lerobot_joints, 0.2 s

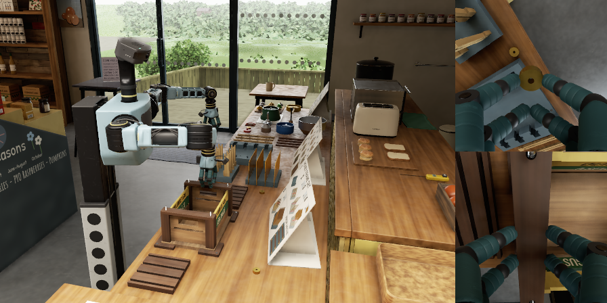R joints 92 8 -107 101 -90 74 16, 361 42 938, -1 -3 -100, -24 -97 3, 27, tips 18 -21 130, 19 22 130, -19 22 130, -19 -21 130. L joints 98 95 -104 70 -91 80 109, 355 679 991, 6 6 -100, -69 72 0, 20, tips 19 18 131, 19 -18 131, -19 -8 127, -19 7 127. Torso joints 756. Base. Camera 449 -1539 1676, 0 94 -35, 100 0 0
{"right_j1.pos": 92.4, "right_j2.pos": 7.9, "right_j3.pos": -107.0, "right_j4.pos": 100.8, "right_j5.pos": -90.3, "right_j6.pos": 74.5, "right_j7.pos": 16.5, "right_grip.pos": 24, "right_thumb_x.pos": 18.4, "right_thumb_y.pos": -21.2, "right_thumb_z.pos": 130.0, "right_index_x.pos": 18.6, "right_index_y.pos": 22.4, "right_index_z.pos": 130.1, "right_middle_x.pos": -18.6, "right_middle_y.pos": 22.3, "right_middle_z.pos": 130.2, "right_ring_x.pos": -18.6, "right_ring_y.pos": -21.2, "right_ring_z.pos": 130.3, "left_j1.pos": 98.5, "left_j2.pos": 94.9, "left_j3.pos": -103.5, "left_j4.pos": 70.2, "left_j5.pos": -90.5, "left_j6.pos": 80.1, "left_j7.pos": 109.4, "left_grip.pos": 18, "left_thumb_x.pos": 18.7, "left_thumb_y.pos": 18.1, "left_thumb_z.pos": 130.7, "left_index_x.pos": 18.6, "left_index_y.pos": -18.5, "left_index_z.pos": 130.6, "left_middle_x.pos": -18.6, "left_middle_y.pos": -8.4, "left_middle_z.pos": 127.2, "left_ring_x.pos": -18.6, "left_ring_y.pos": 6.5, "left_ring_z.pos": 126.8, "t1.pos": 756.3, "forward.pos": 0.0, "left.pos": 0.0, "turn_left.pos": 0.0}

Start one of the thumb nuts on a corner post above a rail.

{"right_j1.pos": 92.2, "right_j2.pos": 8.0, "right_j3.pos": -107.3, "right_j4.pos": 100.8, "right_j5.pos": -90.7, "right_j6.pos": 74.2, "right_j7.pos": 16.5, "right_grip.pos": 11, "right_thumb_x.pos": 18.4, "right_thumb_y.pos": -6.4, "right_thumb_z.pos": 124.9, "right_index_x.pos": 18.6, "right_index_y.pos": -3.4, "right_index_z.pos": 117.8, "right_middle_x.pos": -18.6, "right_middle_y.pos": -3.5, "right_middle_z.pos": 117.9, "right_ring_x.pos": -18.6, "right_ring_y.pos": 3.0, "right_ring_z.pos": 119.8, "left_j1.pos": 98.5, "left_j2.pos": 94.9, "left_j3.pos": -103.5, "left_j4.pos": 70.2, "left_j5.pos": -90.5, "left_j6.pos": 80.2, "left_j7.pos": 109.4, "left_grip.pos": 5, "left_thumb_x.pos": 18.7, "left_thumb_y.pos": 10.5, "left_thumb_z.pos": 128.1, "left_index_x.pos": 17.6, "left_index_y.pos": -4.8, "left_index_z.pos": 125.6, "left_middle_x.pos": -18.6, "left_middle_y.pos": -7.4, "left_middle_z.pos": 126.5, "left_ring_x.pos": -18.6, "left_ring_y.pos": 5.6, "left_ring_z.pos": 126.1, "t1.pos": 756.3, "forward.pos": 0.0, "left.pos": 0.0, "turn_left.pos": 0.0}
